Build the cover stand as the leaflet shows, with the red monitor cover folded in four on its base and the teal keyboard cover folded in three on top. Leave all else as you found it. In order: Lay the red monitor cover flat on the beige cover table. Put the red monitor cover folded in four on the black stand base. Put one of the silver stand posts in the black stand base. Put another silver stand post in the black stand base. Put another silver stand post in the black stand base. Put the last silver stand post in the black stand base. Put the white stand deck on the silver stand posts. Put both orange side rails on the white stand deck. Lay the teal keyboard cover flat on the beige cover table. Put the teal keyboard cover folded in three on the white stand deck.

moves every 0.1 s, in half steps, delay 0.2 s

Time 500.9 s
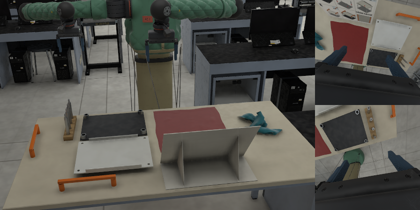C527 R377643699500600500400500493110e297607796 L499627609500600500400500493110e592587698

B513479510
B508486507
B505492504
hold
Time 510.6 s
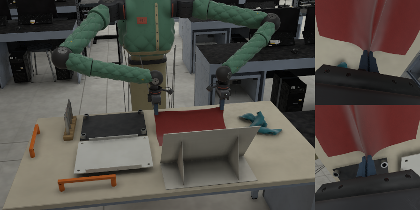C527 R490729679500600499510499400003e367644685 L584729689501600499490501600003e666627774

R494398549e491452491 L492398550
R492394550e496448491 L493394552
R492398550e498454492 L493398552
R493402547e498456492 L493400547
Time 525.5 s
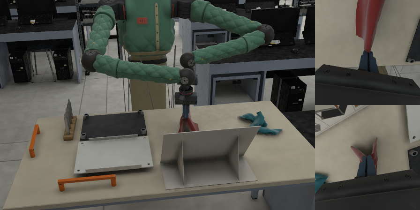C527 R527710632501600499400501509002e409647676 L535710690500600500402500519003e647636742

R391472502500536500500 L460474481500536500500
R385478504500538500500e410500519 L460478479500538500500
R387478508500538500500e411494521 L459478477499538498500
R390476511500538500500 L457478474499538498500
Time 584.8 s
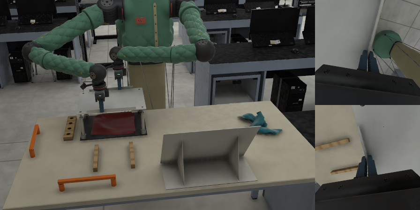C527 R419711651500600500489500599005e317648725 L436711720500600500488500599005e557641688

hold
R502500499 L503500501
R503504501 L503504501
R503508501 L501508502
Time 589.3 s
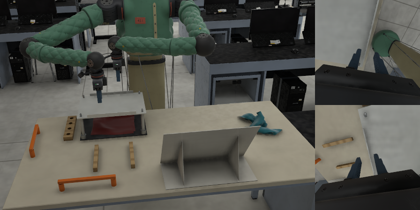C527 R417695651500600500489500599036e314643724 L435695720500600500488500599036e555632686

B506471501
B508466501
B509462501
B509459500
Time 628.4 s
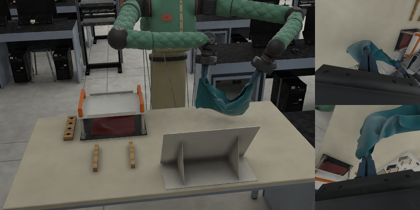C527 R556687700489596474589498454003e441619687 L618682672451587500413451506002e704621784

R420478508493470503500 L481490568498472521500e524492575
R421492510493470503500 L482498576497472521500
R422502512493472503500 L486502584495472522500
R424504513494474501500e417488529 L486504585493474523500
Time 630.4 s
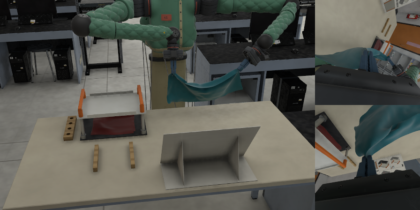C527 R516681705501591458600501503003e396607700 L610680708431564466442423474002e713614831

R453524517496484500500 L491522557494484511500
R472534515497490499500 L492532539496492506500
R487546506500496500500 L497546517
R498554496 L502556499502498499500
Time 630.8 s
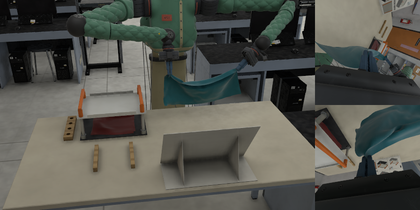C527 R510684707504590457599501511003e387608705 L609683716430558459449419471002e713612839

R503566483503500501500 L503566483
R502572471504500500500 L501572469503500497500
R501578455506500499500 L501576455504500494500
R501580445507500501500e513528494 L501576445505500491500
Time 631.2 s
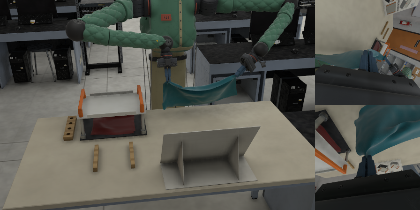C527 R509696706505590457599501513003e387616705 L609695716430558458450418470002e713615836

R502578433512500501500 L505576434505500491500
R505570425516500501500 L508570426505500491500e485544406
R505564421521500502500 L508566422505498491500e483538405
R506562418522500501500 L508562417504498489500
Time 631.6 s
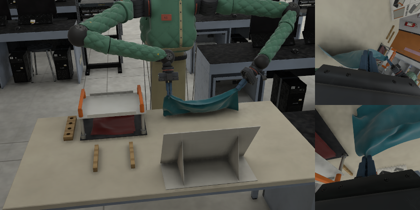C527 R510713694504593463599501513003e389622705 L610712705432562461446422468002e712624821

R506560418522500501500 L509560419504498489500
R504560419521500502500 L509560419505500491500
R505558421521500502500 L509560419505500491500
R505558421521500502500 L507558420505498491500e464540411
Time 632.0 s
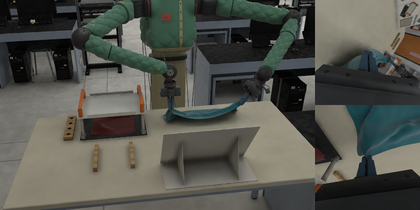C527 R512728676502598479599501513003e394626702 L612726687437568463442426465002e708631803

R503554421521500502500 L508552422505498491500e462534412
R502550424516500501500 L509546423502500490500
R499538430511500499500 L508536432503500492500
R497530435e549526486 L510526436503500492500
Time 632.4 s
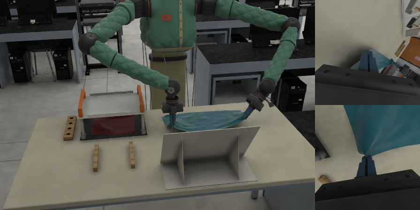C527 R513741659500600495599500513003e404632699 L614740669440573465438431462002e701639786

R495524441502500499500 L513518441503498492500
R496518443 L512512444502498495500
R493518446 L512510448502500495500
R495514452498500501500 L510508454502500495500e465516448
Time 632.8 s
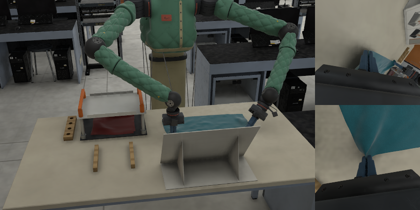C527 R513749644501600501599499513003e411636696 L616747655444576467435435461002e695644775

R495510465 L506504466
R495504480 L502500479501500497500
R497500493 L501500493
hold
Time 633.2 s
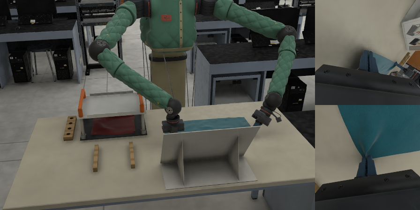C527 R512753634500600501599500513003e416639695 L619749645446578468433438460002e691646767

hold
hold
hold
hold
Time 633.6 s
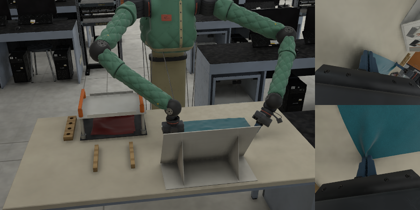C527 R512753633500600500599500513003e417640695 L619750644447579469432438460002e690646766

R500500500 L498496501
R499500498 L499498498
hold
R498496501
hold
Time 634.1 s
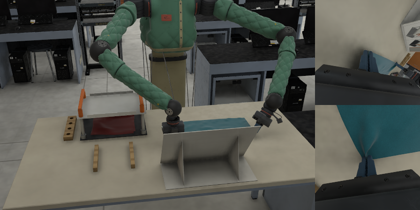C527 R512753632500600500599500513003e417640695 L619750643447579469432438460002e690646766

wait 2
R498498501500500500531 L499496503499498498516
hold
L498494501500500500500
L496496502
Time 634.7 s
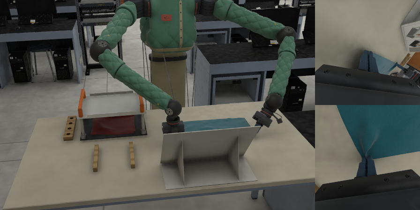C527 R512753632500600500599500513003e417640695 L619750643447579468432438460002e690646766

hold
hold
hold
R496482502500500500515 L503480503500500500531
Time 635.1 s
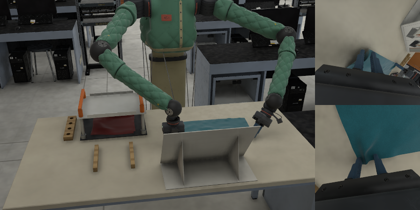C527 R512753632500600501599500513034e417640695 L619750643447579468433438460018e690646766

R498464501 L511464504
R500442500e504478494 L514444507501500497500
R503432503e504472494 L509436514502502495500
R512446503e515482493 L475448527502506490500
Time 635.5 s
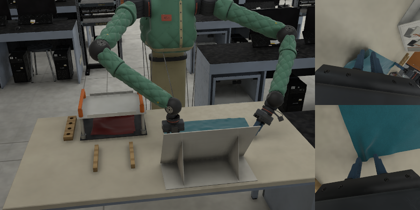C527 R512749632500600501599500513034e416639695 L621746643447579469433438459018e691645767

R522468505e527500492 L440472541505510487500
R529490506e541508488 L412492549507512481500
R534494502 L401494552508514479500
R535494504499502498500 L399496553508514479500e470480445
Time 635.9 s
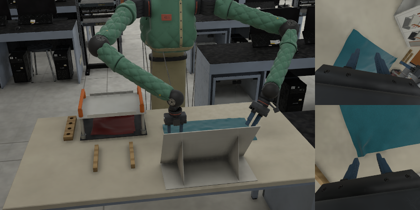C527 R516740632500600501599500513049e416633694 L614737650452583473426445461049e693637768

R532494507 L398498556508514479500e463486440
R533494509 L401496557506514480500e458494438
R535494508 L401496557506514480500e456496437
R534494506 L400496555508512479500e449500431
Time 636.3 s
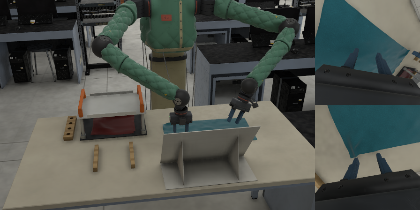C527 R523739633501600500599499512049e421633692 L592737661463591482415459467049e689632759

R533494505 L402498554509512481500e440502426
R534496506500502500500 L398498556508514479500e434502424
R532496507 L400496555508514479500e430502424
R532496507 L402498554508514479500e420506422
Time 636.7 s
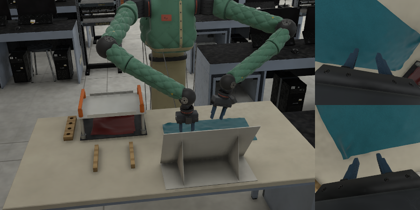C527 R531739634501600500599499512049e427633691 L572737672476596489407474474049e680630746

R535494508 L398496556508514479500e412502419
R534494506 L402494554508514479500
R532496507 L407496552507512481500
R524496504 L428496540504510485500
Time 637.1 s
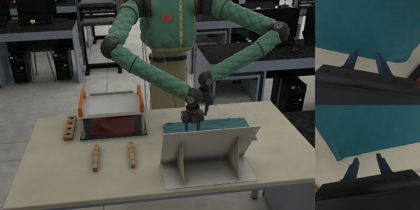C527 R538739635501600501599499511049e433634690 L551737683490599496402490483049e665630731

R515496504 L450496530504506489500
R509496505 L474496516
hold
L501498502500502500500
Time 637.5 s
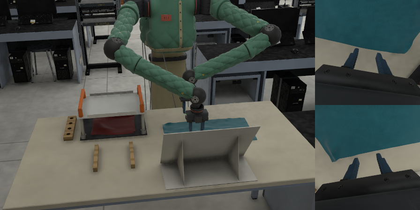C527 R543738635501600501599499511049e438635689 L538737691500600500401500488049e650631720

Le490496493
L498498501500500500500
R496496502500502500500
hold
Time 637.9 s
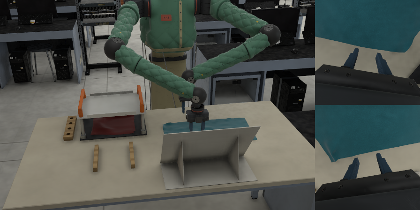C527 R543738635500600500599499511049e438635689 L537737691500600500401500489049e649630719

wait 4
R499496503 L501498502
hold
L499498503
hold
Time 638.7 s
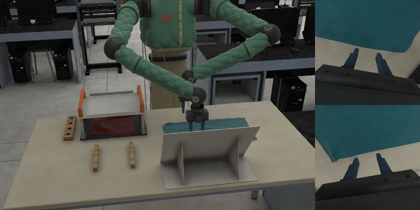C527 R543738635500600501599500510049e438635689 L537737691500600500401500489049e649630719

hold
R499510503 L497512503
R497528503 L496530502
R494548505498500501500 L496552500
R491558504e527540505 L494562501500502500500
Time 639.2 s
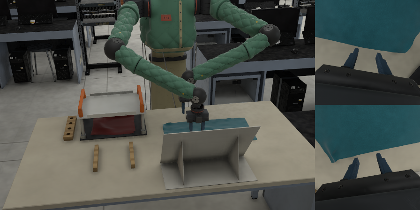C527 R543740636501600501599499510049e438635689 L537739691500600500401500489049e648630719

R494552505 L495556503
R497538503 L496544502
R497524503 L498526501
R499512503 L499514503
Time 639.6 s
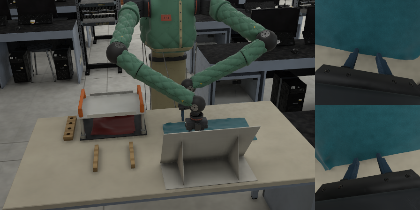C527 R542752636500600500599500510049e440641690 L537751691500600500401500490049e645638719

L499504503
R499504503
hold
hold
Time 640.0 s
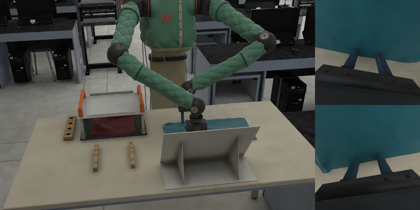C527 R542754636500600500599500510049e441643691 L536754691500600500401500490049e645641719

R499504503500500500490 L499504503500500500490
R499504503500500500490 L499504503500500500490
R499504503500498500490 L499504503500500500490
R499504503500498500490 L499504503500500500490
R499504503500500500490 L499504503500500500490
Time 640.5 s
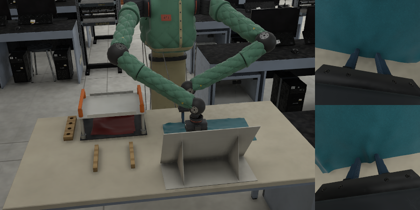C527 R542754636500600500599500510040e441643691 L536754691500600500401500490040e645641719

R499504503500500500490 L499504503500500500490
R497504503500500500490 L499504503500500500490
R497504503500500500490 L499504503500500500490
R497504503500500500491 L499504503500500500490
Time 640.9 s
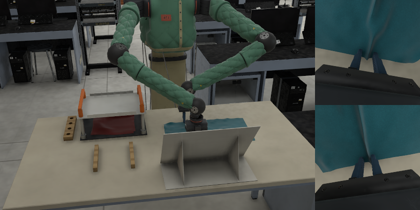C527 R542754636500600500599500511020e442644691 L536754691500600500401500490030e645641719

R497504503500500500494 L499504503500500500490
R497504503500500500495 L499504503500500500490
L499504503500500500490
hold
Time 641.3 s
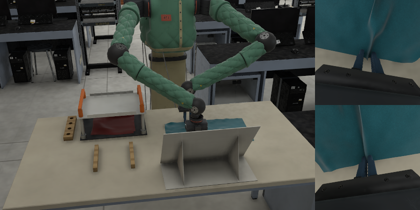C527 R542754636500600500599500511004e441644691 L536754691500600500401500489020e645641719

L499504503499500498494
L499504503499500498494
L499504503500500500500
hold
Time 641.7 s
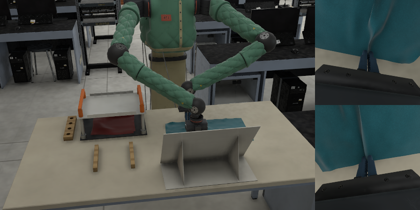C527 R542754636500600500599500511004e441644691 L536754690500600500401500489004e645641719

hold
hold
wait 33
R497492503 L499492503e493494494
R497474503 L499474503
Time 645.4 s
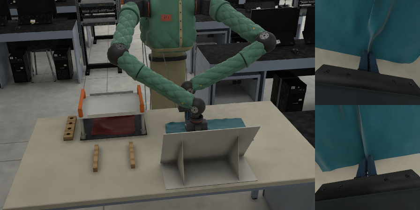C527 R542754636500600500599500511004e441644691 L536754690500600500401500489003e645641719

R499442503 L499442503
R499414503e494462492 L500416504
R497394503e491450491 L499396503e514446496
R497386503e491448491 L497388503e512440497
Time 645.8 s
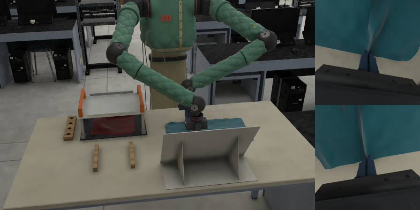C527 R542749636500600500599500511003e439641690 L536749690500600500401500490003e646637719

R499384503e495450494 L497386503e512440497
R498386501e495452494 L498386501e512444501
R496388502500502500500e494454496 L500388500502502499500e513442500
R494390501500504500500e494456496 L501390502500504500500e511444504
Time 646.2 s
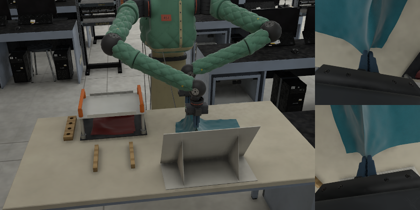C527 R542726636500600499599500511003e434627689 L536726691500600500401500489003e650624719

R485386500500510500500e488454499 L503388501500510500500e513444505
R475390503500516500500e483456501 L507392501502516499500e510444508
R468392502502522499500 L510394502502522499500
R461392501502528499500 L512392501499528498500
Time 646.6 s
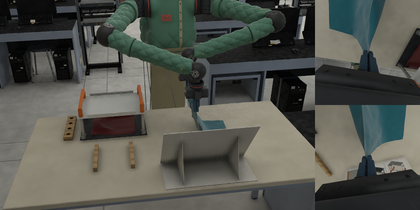C527 R541703636500600499600500507003e429615688 L537703690500600499400500493003e654610721

R457394502501530502500e473454508 L513392499500530500500
R456394505501528502500e476448509 L512394497500528500500
R458398513500528500500e468456512 L510400502500528500500
R454408524500530500500e463464515 L506410513502530499500
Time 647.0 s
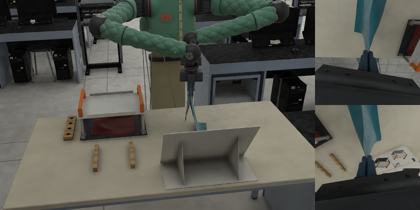C527 R533681636500600499599500488003e420603691 L540681690500600500401500512003e658598724

R446420540500530500500e454470519 L500422524502530499500
R438434557502530499500e444472526 L493434536499530498500
R432444568503530501500 L487442543499530498500
R432446573501530502500 L484444547500530500500e494478501
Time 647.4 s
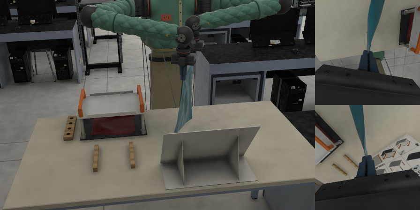C527 R524661641500600499594500467003e409593695 L541661692500600500406500533003e661588728

R434446577500530500500 L484448547500530500500e493478499
R435448578502532499500 L485448549500532500500e493480499
R437448579503532501500 L484448547502532499500
R438448581503530501500 L483448545502530499500
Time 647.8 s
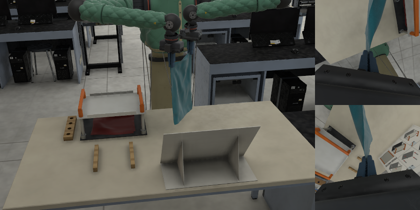C527 R510650655500600499585499447003e393586704 L539650701500600499415500553003e661582729

R443448581501530502500 L482448541500528500500
R441448582501530502500e440484547 L482448541500530500500
R444448583502530499500e446482549 L482448541500530500500
R444448585502530499500e445486552 L481448540500530500500
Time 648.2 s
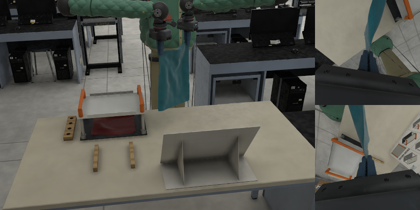C527 R496639672500600499571500429003e378582715 L535639710500600499429500571003e659576729

R446448589501530502500e447486553 L478448539500532500500
R448448588501530502500e452488553 L477450537502530499500
R448448583503530501500e451490556 L474452534502528499500
R445452576502528499500 L468454530501528502500
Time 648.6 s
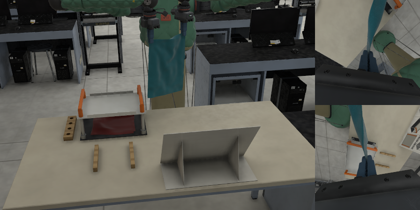C527 R484629689500600499554499416003e364577728 L530629718500600499447501585003e655571728

R433464560502524499500 L451464518501526502500
R420476541503522501500 L434476504500522500500e431488461
R404486522501518502500 L414486491500518500500e410490453
R393494512501516502500 L402494483500514500500e400496449
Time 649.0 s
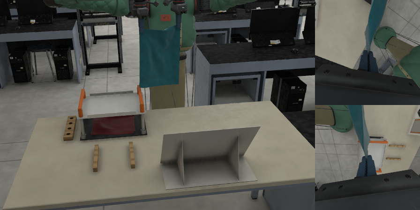C527 R472620705500600499535499407003e352577742 L522620724500600500465500594003e648567725

R391498508501514502500 L399498481500512500500e400504451
R392496505500514500500 L399498481500514500500e398506455
R397496506500512500500 L403498481498514501500e398508461
R395496506501514502500 L401498482499514503500e396508464
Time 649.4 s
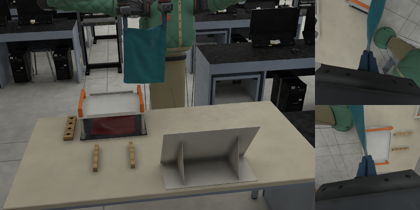C527 R449618708500600500523500403003e338585762 L502618720500600500476500597003e627563715

R399498505501512502500 L404498483499512503500
R409500502501510502500 L414500485498510501500
R442500503 L445500490498506501500
R481496502498502501500 L481498498
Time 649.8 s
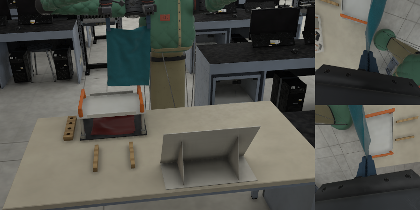C527 R427618708500600500514500401003e329595780 L480618716500600500486500599003e607563709

L505496502
R510494502
hold
hold
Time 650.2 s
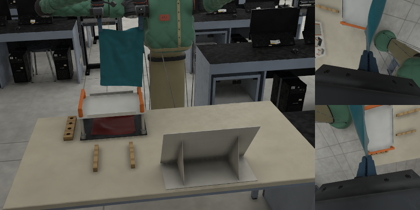C527 R418619708500600500512500401003e327598786 L473619714500600500489500599003e600564707

hold
hold
hold
L506496504
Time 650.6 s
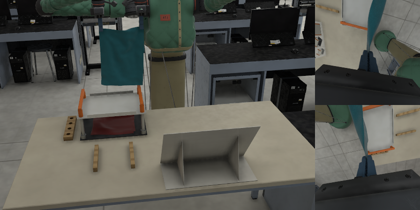C527 R419619708500600500512500401003e327598786 L473619714500600500489500599003e599564707

hold
hold
R470500501 L469502499
R433506498500502500500 L434506495500502500500e423508487
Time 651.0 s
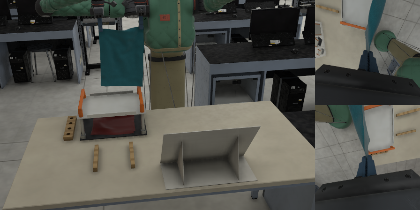C527 R419619708500600500512500401003e327598786 L473619714500600500489500599003e600564707

R417512496 L417512496e413510487
R423514496 L421514497e421514490
R441520496 L440520494e436520490
R465526496 L464528494e454524490
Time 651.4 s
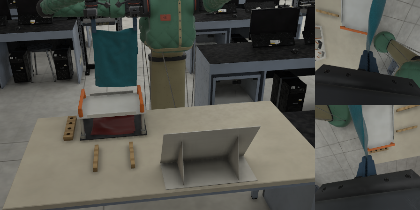C527 R408620707500600500511500401003e325603794 L462620713500600500489500599003e588564705

R487536495 L487540495e469530490
R497548495 L499550494e477536489
R501552493 L503550492
R502552490 L500552491
